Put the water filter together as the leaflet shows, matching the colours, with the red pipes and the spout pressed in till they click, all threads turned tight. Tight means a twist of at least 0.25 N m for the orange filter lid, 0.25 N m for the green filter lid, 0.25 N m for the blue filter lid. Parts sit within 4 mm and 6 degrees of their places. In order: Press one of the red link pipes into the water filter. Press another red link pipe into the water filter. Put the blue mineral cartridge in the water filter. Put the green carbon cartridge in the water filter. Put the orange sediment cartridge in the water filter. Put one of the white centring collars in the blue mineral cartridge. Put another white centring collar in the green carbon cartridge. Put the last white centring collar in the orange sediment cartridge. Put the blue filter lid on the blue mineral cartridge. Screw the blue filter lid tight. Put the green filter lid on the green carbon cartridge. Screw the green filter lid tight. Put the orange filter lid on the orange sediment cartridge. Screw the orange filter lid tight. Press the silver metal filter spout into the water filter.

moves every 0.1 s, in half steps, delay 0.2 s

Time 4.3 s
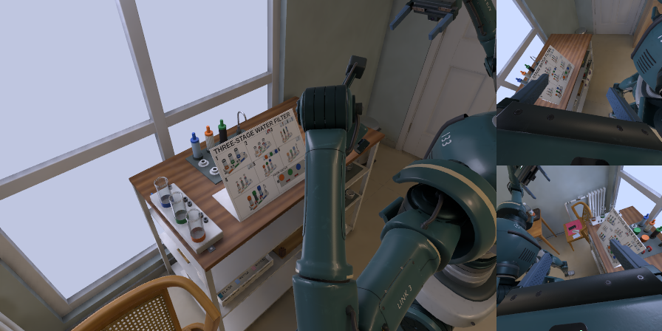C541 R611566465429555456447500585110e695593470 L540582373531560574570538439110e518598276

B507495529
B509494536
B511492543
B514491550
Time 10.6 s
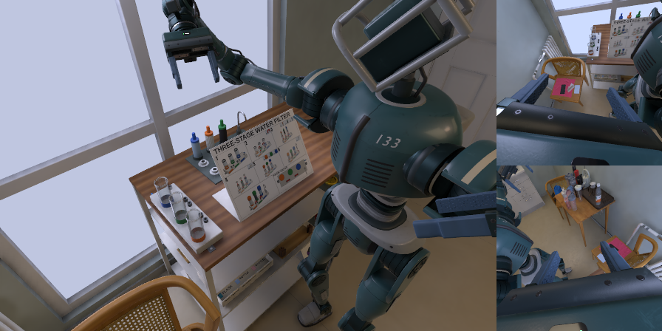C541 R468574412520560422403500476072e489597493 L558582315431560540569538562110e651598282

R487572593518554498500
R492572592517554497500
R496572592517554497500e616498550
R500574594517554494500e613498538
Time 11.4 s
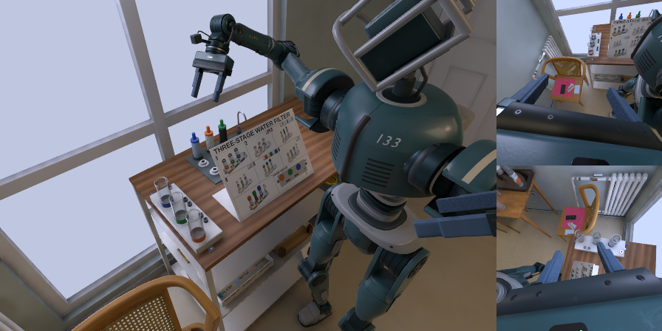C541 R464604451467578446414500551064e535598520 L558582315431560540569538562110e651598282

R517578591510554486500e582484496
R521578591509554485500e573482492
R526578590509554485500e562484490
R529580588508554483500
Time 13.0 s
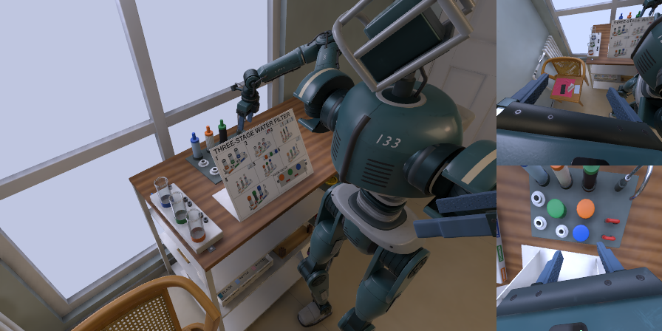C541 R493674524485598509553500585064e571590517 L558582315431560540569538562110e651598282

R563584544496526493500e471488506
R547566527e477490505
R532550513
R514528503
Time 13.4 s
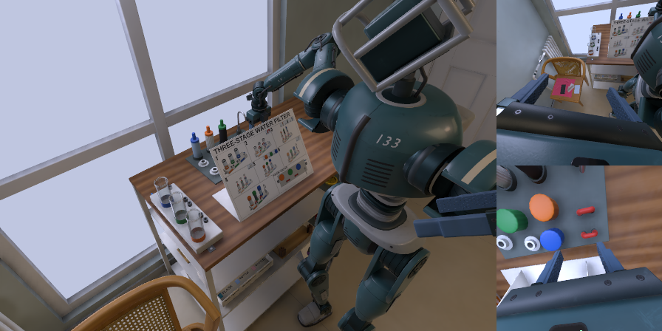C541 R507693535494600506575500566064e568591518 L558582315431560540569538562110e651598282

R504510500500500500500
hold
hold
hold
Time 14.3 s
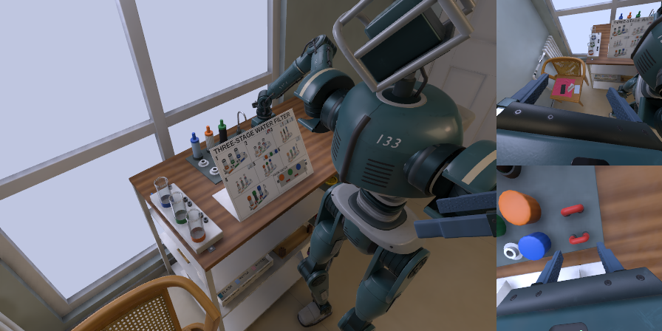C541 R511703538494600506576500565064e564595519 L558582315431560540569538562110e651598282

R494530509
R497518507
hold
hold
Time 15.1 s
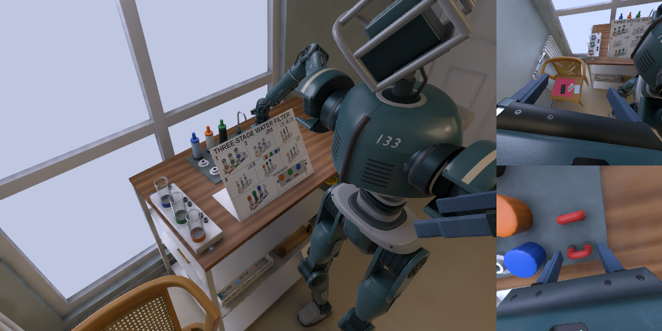C541 R509713540495600507576499565060e559601520 L558582315431560540569538562110e651598282

hold
hold
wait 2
R500492500500500500490
R500482500
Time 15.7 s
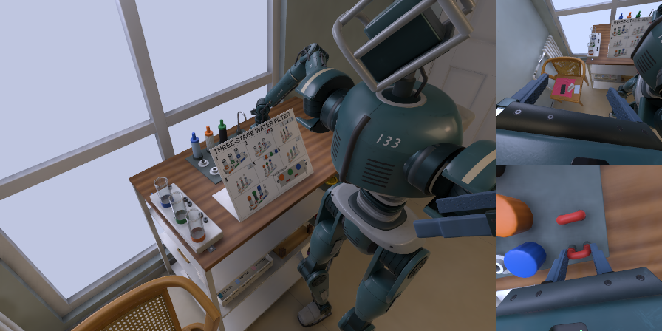C541 R509713540495600507576499565042e559601520 L558582315431560540569538562110e651598282

R500472500
R496466500
R472454504500494500500
R447446505500486500500
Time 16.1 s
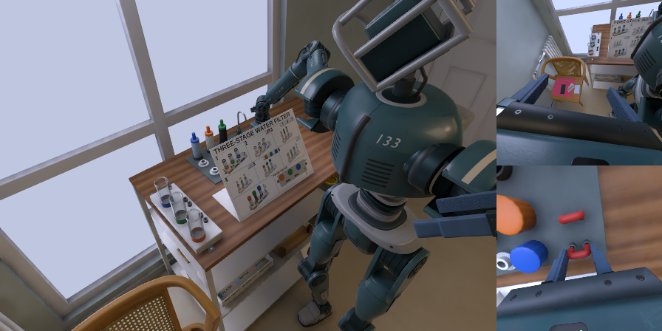C541 R509708540495600507576499565042e560599520 L558582315431560540569538562110e651598282

R425442500502476499500e472494504
R412444491502468499500e464496503
R403448480502462499500e453498504
R403458469502462499500e446506503
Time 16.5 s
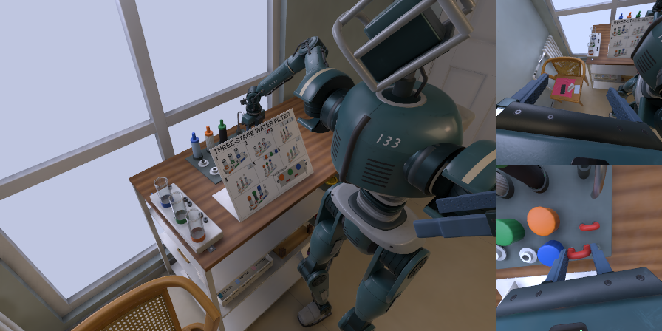C541 R497697540495600507567498574042e558595520 L558582315431560540569538562110e651598282

R403466457502462499500
R404474449502462499500
R409484441502464499500
R412490435500464500500e432520493
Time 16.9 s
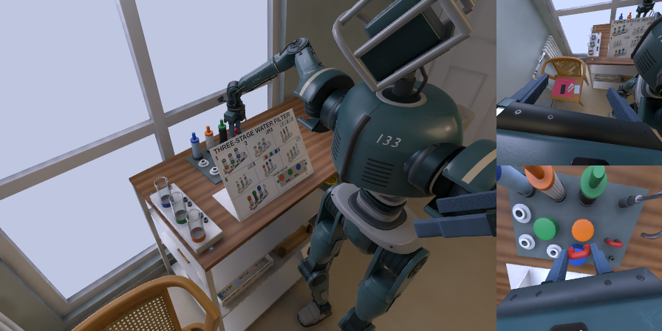C541 R476688533494600506544497590042e547596521 L558582315431560540569538562110e652598282

R413494429500462500500
R417500424500462500500
R424506420500464500500
R427508416498464501500
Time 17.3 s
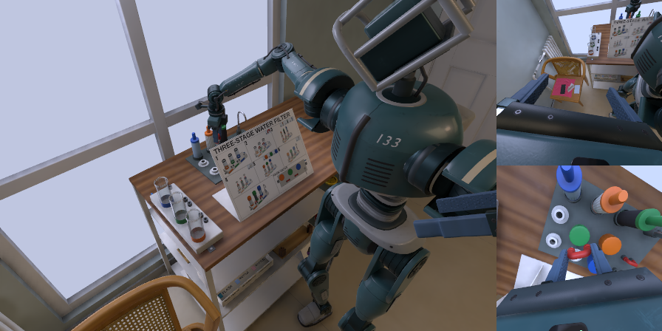C541 R458687519493600505518496598042e532599519 L558582315431560540569538562110e652598282

R432510413498462501500
R437512410498462501500
R442516407500464500500
R448516405501464502500
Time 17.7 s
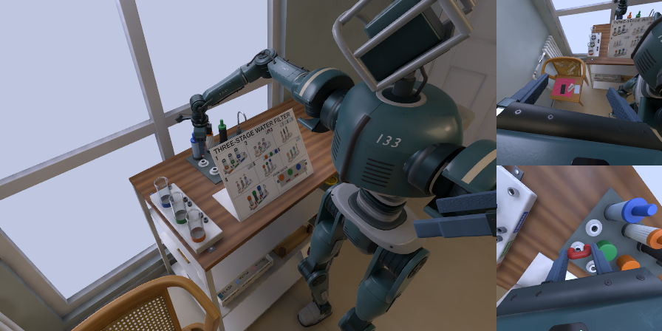C541 R443689501492600502490497599042e516602514 L558582315431560540569538562110e652598282

R453518402499464503500
R460520398498462501500
R470522396497462499500
R481520394498464501500
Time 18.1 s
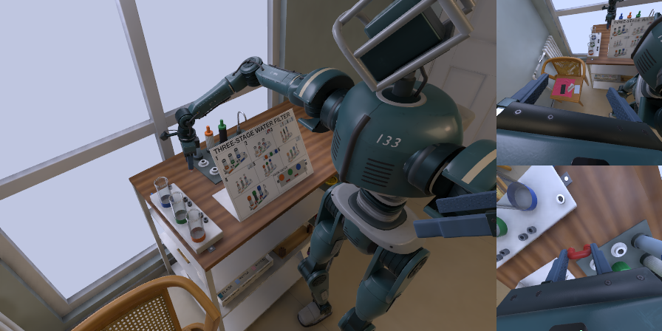C541 R432693480491600499464497593042e503605506 L558582315431560540569538562110e652598282

R495518394497464502500e458508460
R509514400497468502500
R517510421498478501500
R518508446500490500500
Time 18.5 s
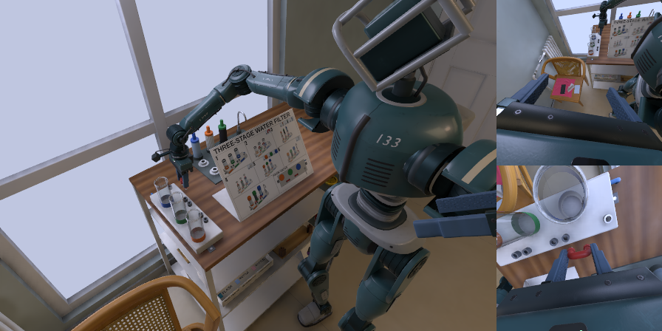C541 R429697458492600495441499581042e493609497 L558582315431560540569538562110e652598282

R512504474
hold
R502500499499500498500
hold
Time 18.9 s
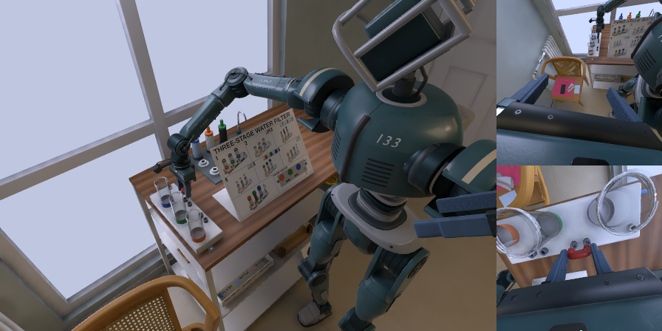C541 R432698448492600495435499576042e490609493 L558582315431560540569538562110e652598282

hold
R498506504498500501500
R497514507496500500500
R499520506
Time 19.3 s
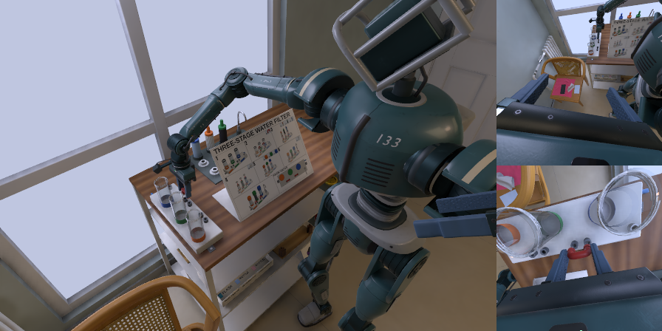C541 R432698448492600494435499576042e490609493 L558582315431560540569538562110e652598282

R499520503
R500518500
R500518500
R500518500
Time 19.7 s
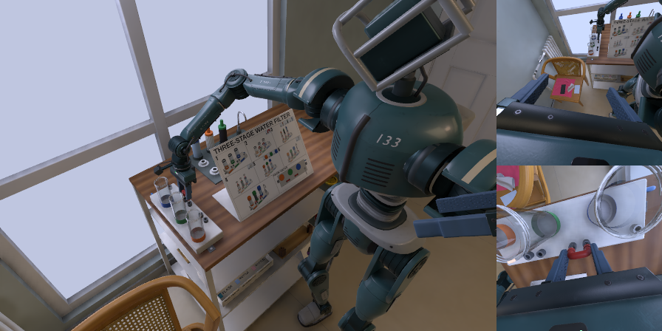C541 R432702449492599492435501576042e489611493 L558582315431560540569538562110e652598282

R500516500
R500510500
hold
hold
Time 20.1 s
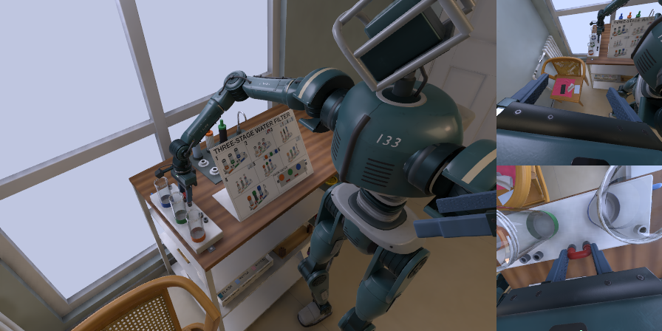C541 R432706449492599492435501576042e489612492 L558582315431560540569538562110e652598282

hold
R501510502
R503518501
R505526504502500499500
R508534505
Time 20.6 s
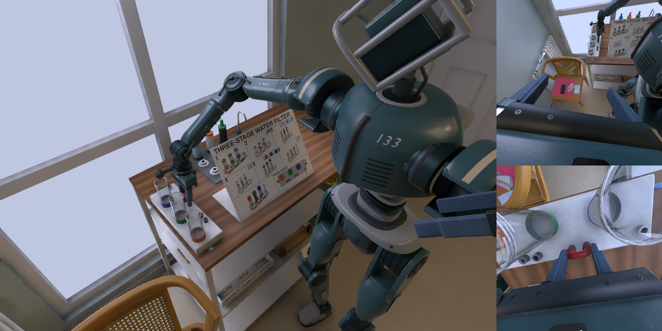C541 R432706449492599492435501576042e488612491 L558582315431560540569538562110e652598282

R511544507501498494500
R514552508
R514552508
hold
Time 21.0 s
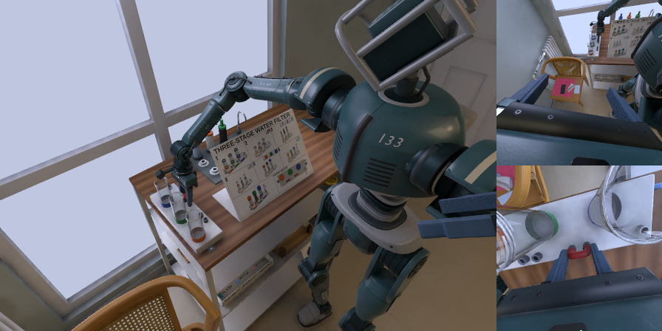C541 R432706449491599492435500576042e488613491 L559582315431560540569538562110e652598282

hold
R509534506
R506520506502500496500
R502510503
R501502502
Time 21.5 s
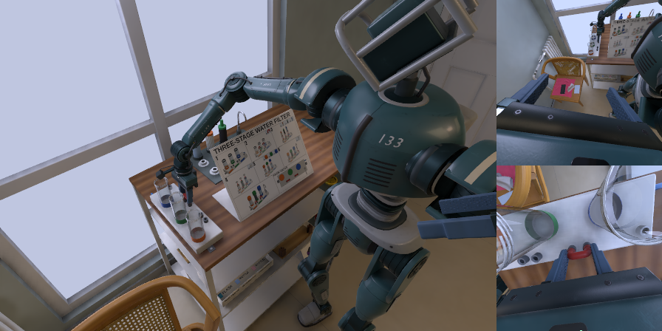C541 R432707449491599492435501576042e488613491 L558582315431560540569538562110e652598282

R498498501502500499500
R497494499
R497492499
hold
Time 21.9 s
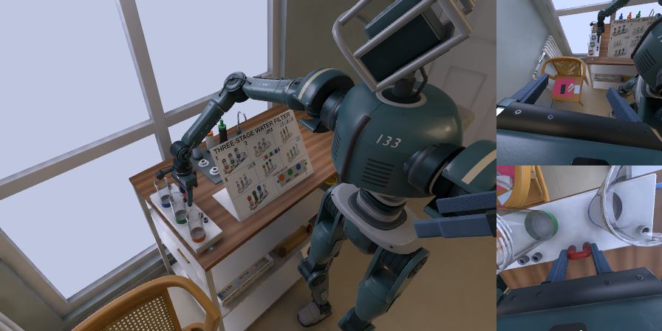C541 R432707449492599492435501576042e489613491 L558582315431560540569538562110e651598282

hold
R497492499500500500522
hold
R500496500500500500500
R501502502
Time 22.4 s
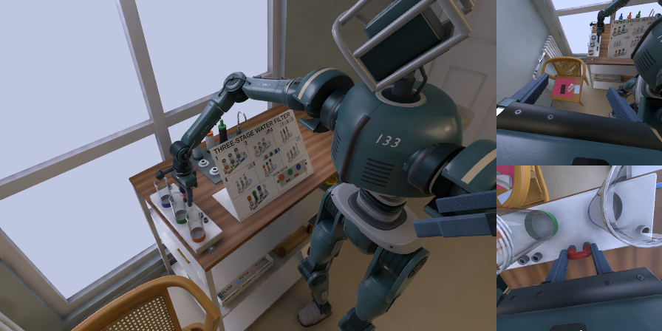C541 R432706449492599492435501576046e488613491 L558582315431560540569538562110e651598282

hold
hold
R502500499
R502490499
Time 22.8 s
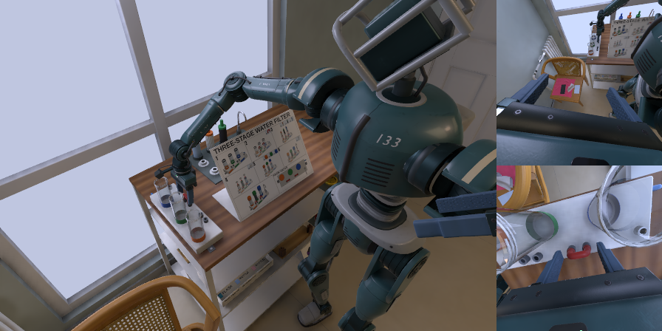C541 R432706449492599492435501576064e489612491 L558582315431560540569538562110e652598282

R501480502
R502466503
R503456505
R499438517500506500500
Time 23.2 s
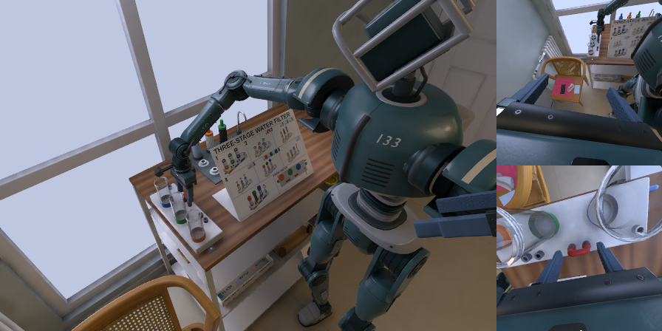C541 R432703449492599492435501576064e489612492 L558582315431560540569538562110e652598282

R496424531497514499500
R498414546497524499500
R505416558497530499500
R515422569497532499500
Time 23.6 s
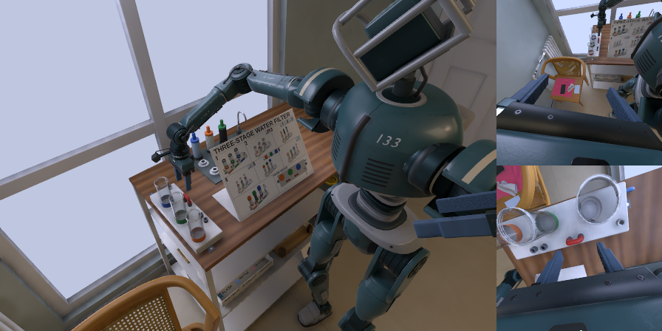C541 R432689454491599492440501580064e493608497 L558582315431560540569538562110e652598282

R523430578497534499500
R530444582497534499500
R536456588498534501500
R544468593498536501500e575498541
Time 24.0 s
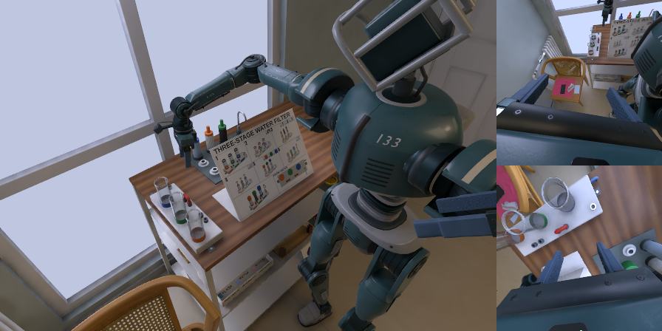C541 R435673469489599492461503592064e504603507 L558582315431560540569538562110e652598282

R549480594498536501500e579504536 Le494508494
R551490593500534500500e577506530 Le498504497
R554498594500534500500e575498526
R558508589500534500500e574496520
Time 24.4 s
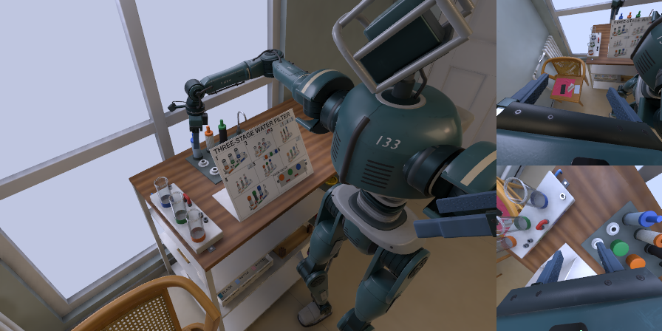C541 R444667488487599494486504599064e520603516 L558582315431560540569538562110e651599281

R561516590501534502500e574498517
R561520587501534502500e571500512
R562524584501534502500e566498508
R565530582501534502500e565500506
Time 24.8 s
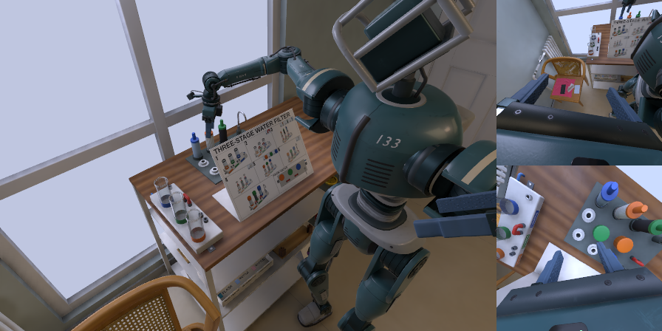C541 R456668507485599498511504599064e537602520 L558582315431560540569538562110e651598282

R563534578503534501500e562500501
R564540576503534501500e557500500
R567544574503536501500e551506494
R569548573503536501500
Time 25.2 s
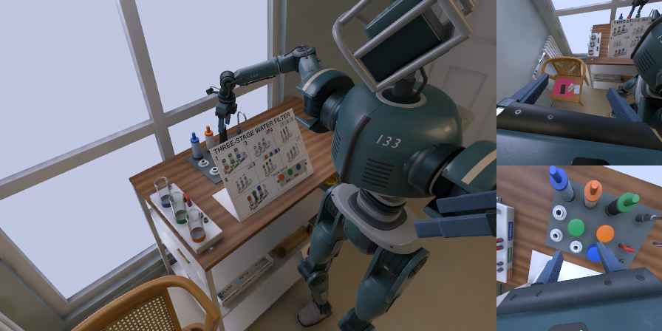C541 R470675524484599503535503594064e551602521 L558582315431560540569538562110e651598282

R567552566504534502500
R569558561506534501500e538510493
R570562555506534501500e534516493
R566564546504532502500e531520493
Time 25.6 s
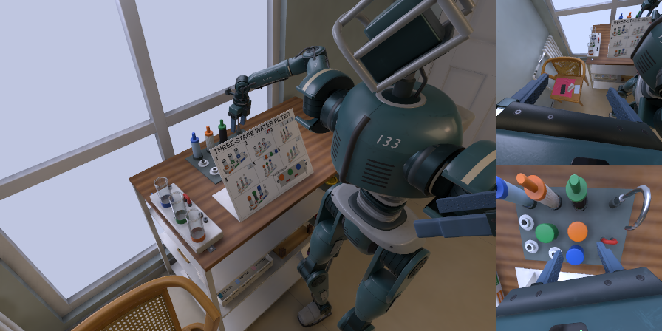C541 R484685539484598510558501582064e561603520 L558582315431560540569538562110e651599281

R565564537503530501500e528522492
R549552521503520501500
R535538511
R518520506
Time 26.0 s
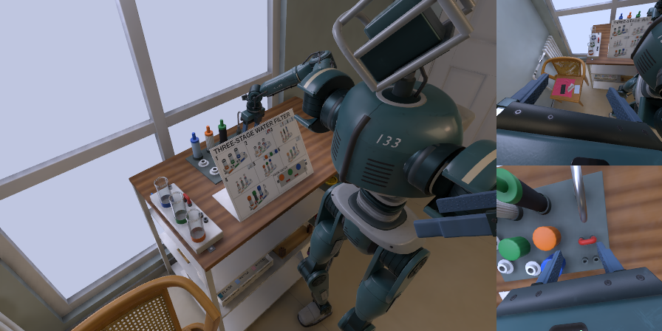C541 R498698548486598515575500566064e568607518 L558582315431560540569538562110e651598282

hold
hold
R500500500
R498504501
R494522506500502500500
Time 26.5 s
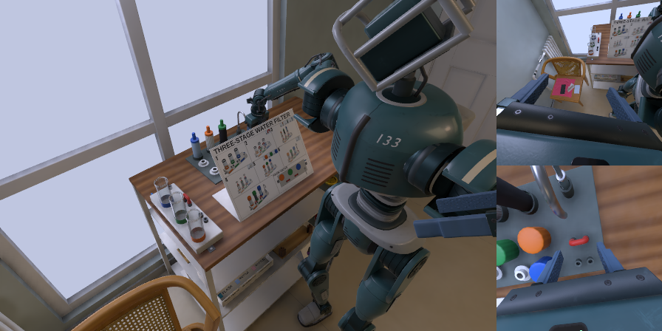C541 R501702549486598516576500565064e569609518 L558582315431560540569538562110e652598282

R489542509
R487548510
R490544511
R494526506
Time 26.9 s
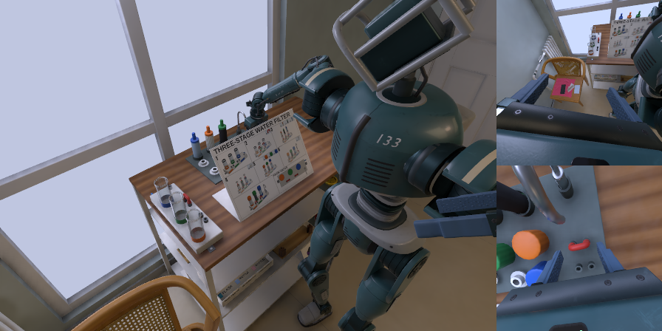C541 R500708551486598516576500565064e567612518 L558582315431560540569538562110e652598282

hold
hold
R500498500502502499470
hold
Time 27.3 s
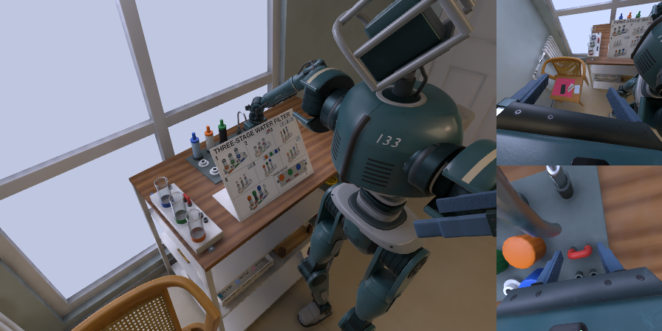C541 R499713552486598517576500565064e563615518 L558582315431560540569538562110e652598282

R500500500500500500500
hold
hold
hold
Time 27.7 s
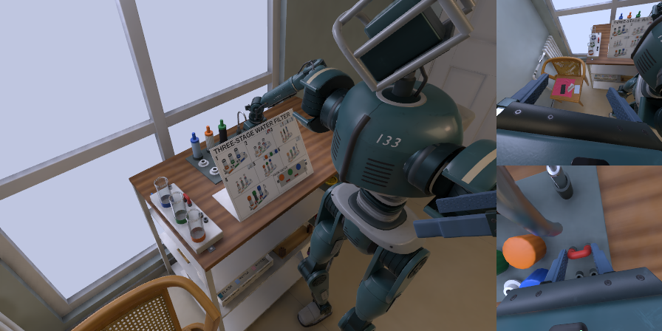C541 R499712552486598517577499564043e563615519 L558582315431560540569538562110e652598282

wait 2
R500492500
R500484500
R500474500e512490500
R500464496e518486498
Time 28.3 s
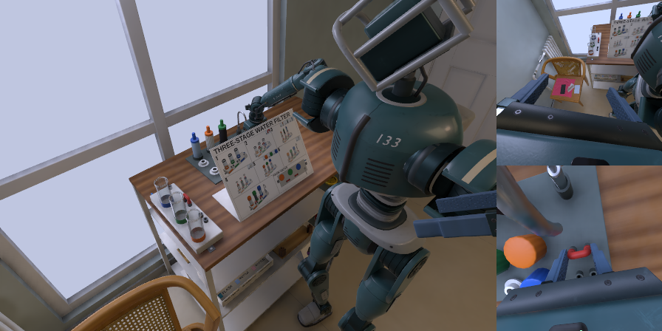C541 R499711552486598517577499564042e563615519 L558582315431560540569538562110e652598282

R502446477500498500500e525468499
R506430456500494500500e529442498
R502416440500488500500e515410498
R496408434499480498500e507396496
